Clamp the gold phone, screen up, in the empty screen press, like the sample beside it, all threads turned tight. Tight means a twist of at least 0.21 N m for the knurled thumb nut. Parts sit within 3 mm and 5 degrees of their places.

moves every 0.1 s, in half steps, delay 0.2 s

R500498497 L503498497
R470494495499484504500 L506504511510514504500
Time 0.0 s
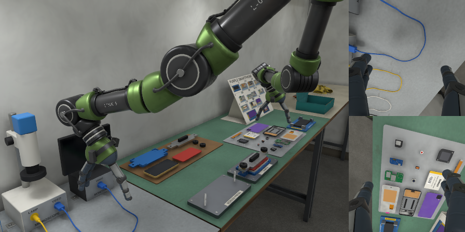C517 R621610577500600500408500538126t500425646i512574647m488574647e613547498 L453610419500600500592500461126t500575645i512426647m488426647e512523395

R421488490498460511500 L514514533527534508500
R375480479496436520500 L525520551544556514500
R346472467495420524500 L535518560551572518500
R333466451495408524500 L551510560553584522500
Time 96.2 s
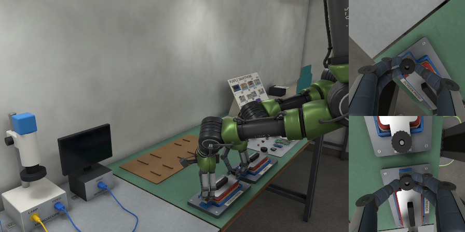C517 R557630485503600496568495427020t500480645i512517646m488517646e647546494 L526630447500600495496505600021t500521645i512483647m488484646e601543401

R504500500503646499500 L504500500497646501500
R504500500501646498500 L504498500497646501500
R504500500501646498500 L505498498497644503500
R505498498499646497500 L503498497497644503500
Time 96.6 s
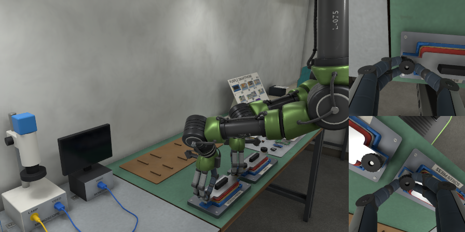C517 R557631485499600496489496401020t500480645i512517646m488517646e635545490 L526631447495600496573507568020t500521645i512483647m488484646e591545405

R503498497499646497500 L503500497499644502500
R503500497499646497500 L503498497499644502500
R503500497499644497500 L503498497500644500500
R503498497499644497500 L502498496498644499500
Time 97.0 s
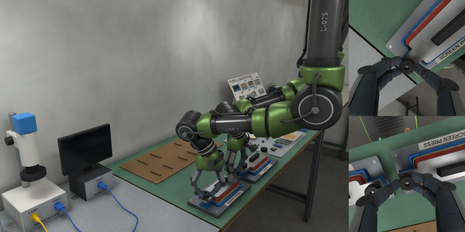C517 R558631485496600498417495444020t500480645i512517646m488517646e625543490 L526631447491600501599509488020t500521645i512482647m488484646e585546407

R503498499498644499500 L501498498498646499500
R501500498498646499500 L501498498496646498500
R501500498498646499500 L501498498496646500500
R501498498498646499500 L501500498496644500500
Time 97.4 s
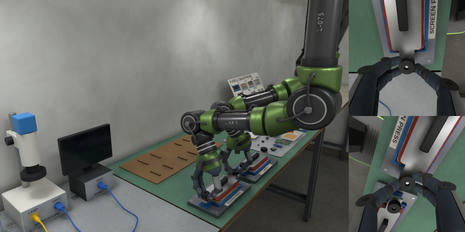C517 R558631485496600501404496526020t500481645i512517646m488517646e624543493 L526631447495600508556509417020t500521645i512482647m488484646e584546406

R501498498500646500500 L501500498495644502500
R501498498500646500500 L503498499495646502500
R501500498500644500500 L503498499497646503500i500510496
R502500501497644501500 L503500499498646504500
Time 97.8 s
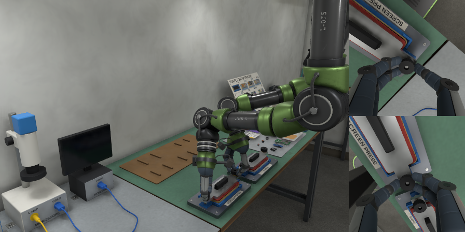C517 R558631485498600503448496585020t500481645i512517646m488517646e633545495 L526631447501600507484507402020t500521645i512482647m488484646e587546402

R502498501499642502500 L503500499500644504500
R502498501499642502500 L503498499501640503500
R502500501499628502500 L503498499501628503500
R502500501499612502500 L503498499501612503500
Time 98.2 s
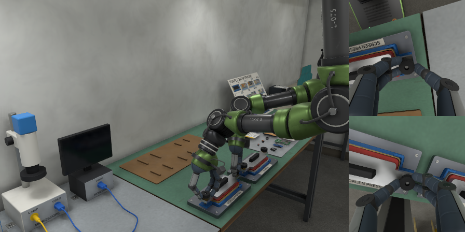C517 R557631485502600504541496591020t500480645i512517646m488517646e645546495 L526631447505600502409505458020t500521645i512483646m488484646e594544394

R502498501501596503500 L503498499504598502500
R502498501501578503500 L500498500504578502500
R503498499501550503500 L500498500504548502500
hold
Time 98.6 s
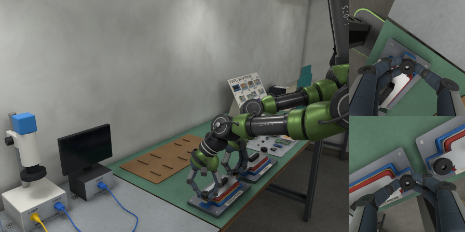C517 R557631485504600501590496542020t500480645i512517646m488517646e653547494 L526631447505600498404506527020t500521645i512483646m488485646e601542391

hold
L500498500502502501500
hold
hold
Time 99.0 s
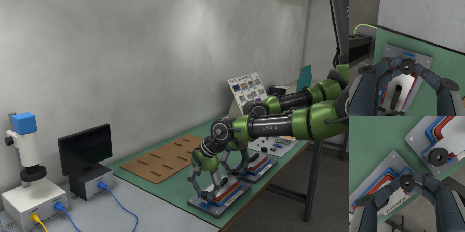C517 R557631485503600501598497522020t500480645i512517646m488517646e654546495 L526631447504600498412505547020t500521645i512483646m488485646e603541392

R503498499501496498500t500510497i500494498m500495498 L500498500503494499500t500492498i500507498m500506498
R503500499501486498500t500504499i500497499m500498499 L500498500503484499500t500497499i500503499m500503499
R503500499501462498500t500499500i500501500m500501500 L501498498501460498500t500501500i500499500m500499500
R504500500500438500500t500498500i500502500m500502500 L503500499501436498500t500502500i500498500m500498500
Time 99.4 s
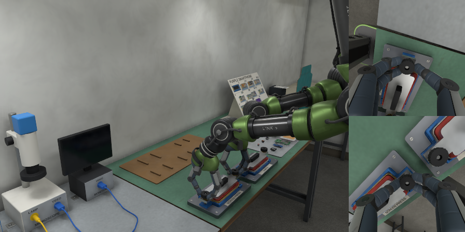C517 R557631485503600501598497522020t500480645i512517646m488517646e654546495 L526631447503600498412504548020t500521645i512483646m488484646e603541392

R503500499500418500500t500497500i500503500m500503500 L501500498500416500500t500503500i500497500m500497500
R503500499500398500500t500497500i500504500m500504500 L501500498500396500500t500503500i500496500m500496500
R501498498499382502500t500496499i500506500m500506500 L498498499499380502500t500504500i500494500m500493500
R501498498499370502500t500496499 L497496501501370503500t500503500
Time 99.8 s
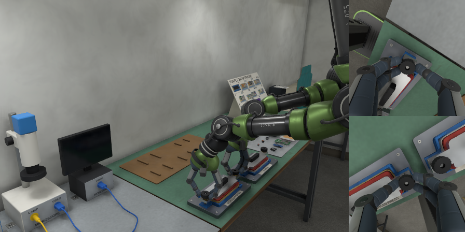C517 R558631485504600502586496550025t500477646i512519646m488519646e653547494 L527631447505600499402505519026t500524645i512481646m488482646e601542391

R499498497497366501500t500498500 L498496499499366502500t500501500
R499498497497366501500 L501498498500366500500t500499500m500498500
R500498500498366499500 L500498500501366498500
R502498501500366500500 L503500499501366498500m500499500
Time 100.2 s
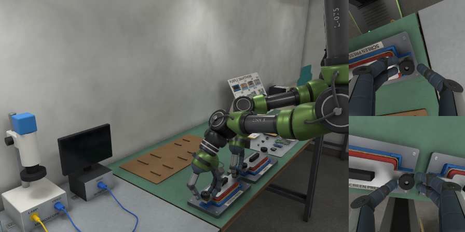C517 R558631485501600505531495595035t500473645i512525646m488524646e644546495 L526631447504600503415505448035t500528645i512476646m488476646e593544394

R503498499500366500500 L503498499503366497500i500499500
R503498499501366498500 L504498500503366499500
R503498499501366498500 L505498498503366499500
R503498499501366498500 L504498500501366498500
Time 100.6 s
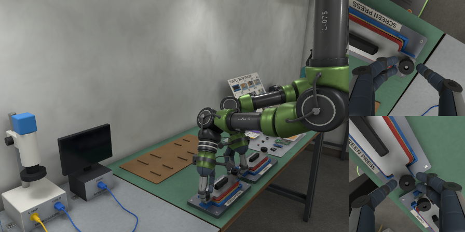C517 R558631485497600503453495588035t500473645i512525646m488525646e632545495 L526631447500600507478507403034t500527645i512475646m488475646e587546402

R504498500501366498500 L503498499501366498500
R504498500501366498500 L503498499500366500500
R502498501501366498500 L504498500500366500500
R502498501501368498500 L504498502500368500500
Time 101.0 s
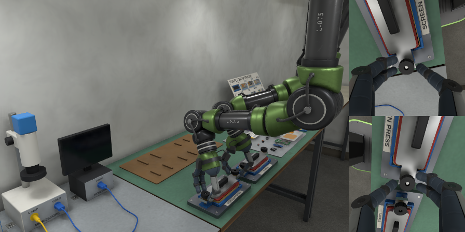C517 R558631485495600501404495528035t500473645i512525646m488525646e624543493 L527631447495600507554508416035t500527645i512474646m488475646e584546407

R502498501500368500500 L504498502501368498500
R502498501500366500500 L502498501502366496500
R504498502501372498500 L502498501502372496500
R504498502503410499500 L504498502500410496500
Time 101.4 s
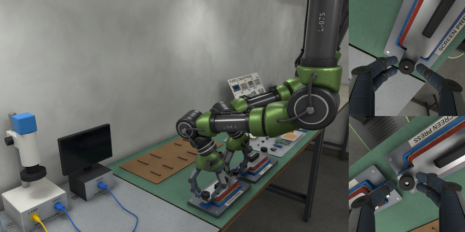C517 R557631485496600497413496451035t500473645i512525646m488525646e624543490 L527631447492600501598508480035t500527645i512474646m488475646e584546407

hold
R502498501502484501500 L502498501500484500500
hold
hold
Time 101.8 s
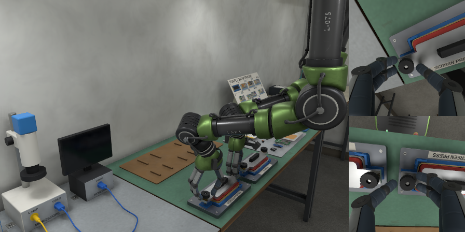C517 R558631485499600497454497411035t500473645i512525646m488525646e629544489 L527631447495600497593506537035t500527645i512474646m488475646e587546407

R503500499 L503500499
Rt500505500i500496500m500496500 Lt500496500i500504500m500505500
hold
Rt500505500i500496500 Lt500496500i500504500
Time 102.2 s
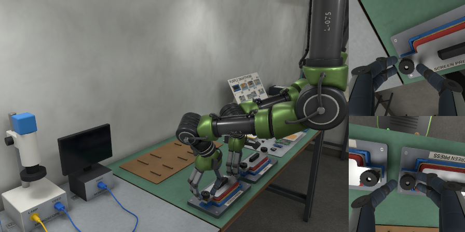C517 R558631485499600497456497410035t500473645i512525646m488525646e629544489 L527631447494600497592506539035t500527645i512474646m488475646e587546406

Rt500505500i500496500m500496500 Lt500496500i500504500m500505500
Rt500505500i500496500 Lt500496500i500504500m500505500
Rt500505500i500496500m500496500 Lt500496500i500504500
Rt500499500i500496500m500501500 Lt500501500i500504500m500505500
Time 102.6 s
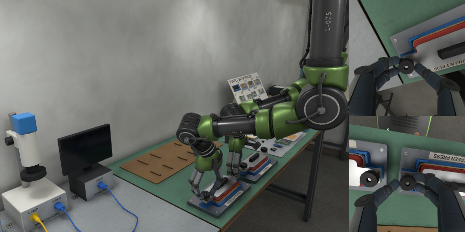C517 R558631485499600497455497411025t500479645i512521646m488521646e629544489 L527631447494600497592507539026t500522645i512479646m488480646e587546406

Rt500505498i500497499m500497499 Lt500492497i500506498m500506498
Rt500515494i500490497m500490497 Lt500483493i500512496m500513495
Rt500522490i500485494m500484494 Lt500475489i500517493m500518492
R503498499499524502500t500517493i500488496m500488496 L503498499500524500500i500517493
R501498498499568502500t500517493i500488495m500488496 L501498498499568502500i500518493
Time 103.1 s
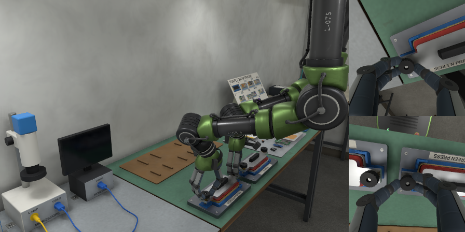C517 R558631485499600497455497411020t500481645i512518646m488519646e629544489 L527631447494600497592506539020t500520645i512482646m488484646e587546406

R502498496500606500500t500519492i500486495m500486495 L501498498501606503500
R502498496498626499500t500521491i500484494m500484495 L501498498501626503500
R502498496498632499500t500523489i500483493m500483493 L501498498499632502500
R501498498498636499500 L501498498499634502500
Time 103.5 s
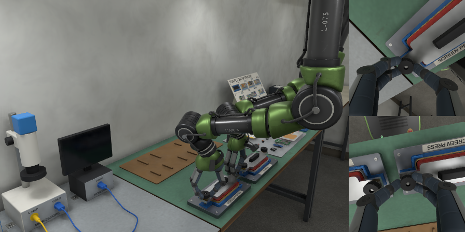C517 R558631485497600497430496429019t500482645i512517646m488518646e626543490 L527631447492600499599508508019t500519644i512481646m488484646e585546407

R501498498501636498500 L500498500498636499500
R501498498501636498500m500483494 L500498500498636499500
R501498498498636499500 L500498500498636499500
R500498500498636499500 L500498500497636501500
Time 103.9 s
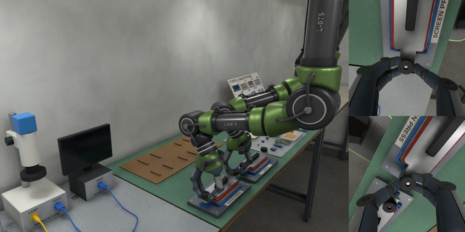C517 R558631485496600500400496499018t500482644i512517646m488518646e623542492 L527631447493600505576509436019t500518644i512481646m488484646e583546407

R500498500498636499500 L502498501496636500500
R500498500498636499500 L502498501495636502500
R500498500499638502500 L502498501495636502500
R500498500499638502500 L502498501497638503500
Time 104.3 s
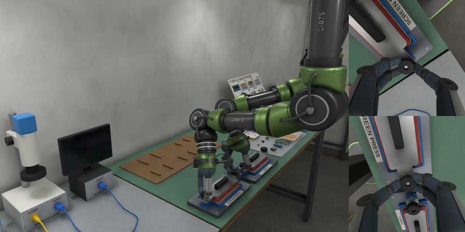C517 R558631484498600503437496578018t500482644i512517646m488518646e628544495 L526631447500600507497507400019t500518644i512481646m488484646e585546404

R502498501499628502500 L502496501497628503500
R502496501497612501500 L504496500498612504500
R504496502497592501500 L505498498498592504500
R504498502499574502500 L505498498499574502500i500520492
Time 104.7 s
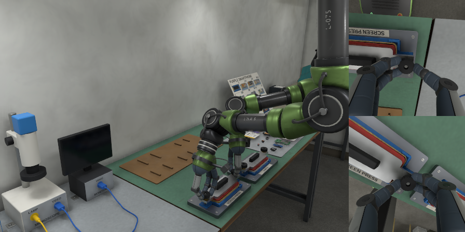C517 R557631484501600504509496599018t500482644i512517646m488518646e639546495 L526631447504600504428505431018t500518644i512481646m488485646e590545398

R504498502499558502500 L506498496499558502500
R504498502502548501500 L506498496502546501500
R506498500500536500500 L506498496502534501500
R506498500 L507498494500522500500m500514495
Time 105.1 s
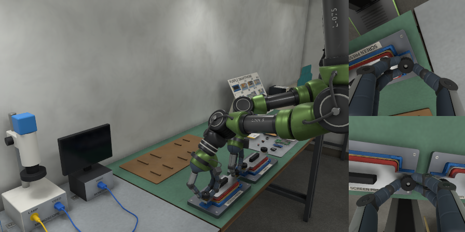C517 R557631484502600503549497587018t500482644i512517646m488519646e646546495 L525631447504600501406504466018t500518644i512481646m488486645e594544393

hold
L508498492
L508498492500502500500
R506498500502504501500t500522490m500481492 Lt500479491i500522491m500511495
